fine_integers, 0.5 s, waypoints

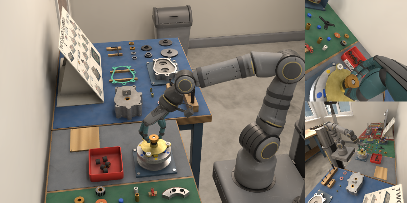R 395 -64 108, -2 0 -100, 100 9 -2, 26, tips 12 20 105, 20 59 106, 5 59 105. Base. Camera 547 993 979, -12 -82 -56, -99 15 -1
39487,-6448,10810,-21091,-23108,166,2586,1186,2023,10452,1997,5879,10572,484,5860,10494,0,0,0

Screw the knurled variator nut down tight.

39505,-6339,10740,-30920,-5550,-68,934,1702,4725,9414,1808,4197,10043,484,4565,9989,25,-27,-5
